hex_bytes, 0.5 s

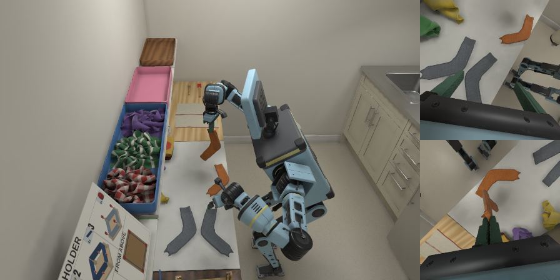R 25 1030 1393, 1 100 0, -43 0 -90, 4. L 72 1137 954, -19 86 47, 92 -1 39, 110. Base. Camera 1348, 1 62 78, 100 -2 0

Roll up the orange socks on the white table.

8597768488007FF856FEC800800800800800800000800800800
